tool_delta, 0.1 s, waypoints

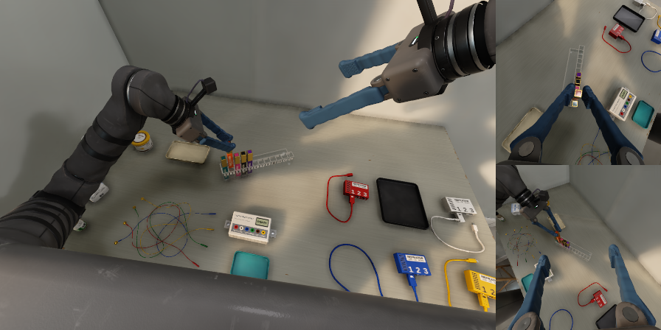R 144 235 313, -44 73 52, 60 -19 78, 124. L -57 450 379, 58 80 17, 28 0 -96, 15. Camera 635, 0 83 56, 100 0 0

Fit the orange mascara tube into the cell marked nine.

L538500450500501500497
